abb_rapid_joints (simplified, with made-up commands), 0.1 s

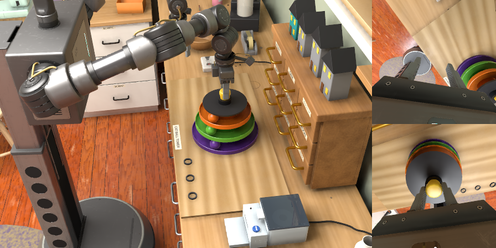R joints 108 -10 -116 55 -76 31 150, 622 -1 1058, 0 0 -100, 8 -100 0, 38. L joints 124 38 -120 124 -69 16 -138, 464 272 1071, 0 1 -100, 76 -64 0, 64. Torso joints 781. Base. Camera 528 -1305 2020, -3 76 -65, 100 -1 -5
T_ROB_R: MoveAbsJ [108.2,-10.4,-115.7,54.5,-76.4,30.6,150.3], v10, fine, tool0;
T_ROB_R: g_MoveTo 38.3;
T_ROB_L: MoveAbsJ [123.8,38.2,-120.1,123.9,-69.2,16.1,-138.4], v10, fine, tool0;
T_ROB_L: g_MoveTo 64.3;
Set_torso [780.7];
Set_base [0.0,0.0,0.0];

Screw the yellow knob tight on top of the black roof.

T_ROB_R: MoveAbsJ [108.6,-10.4,-116.7,55.5,-75.1,31.2,147.5], v40, fine, tool0;
T_ROB_R: g_MoveTo 53.3;
T_ROB_L: MoveAbsJ [123.8,38.3,-120.1,123.9,-69.2,16.2,-138.4], v10, fine, tool0;
Set_base [-0.1,0.0,0.0];
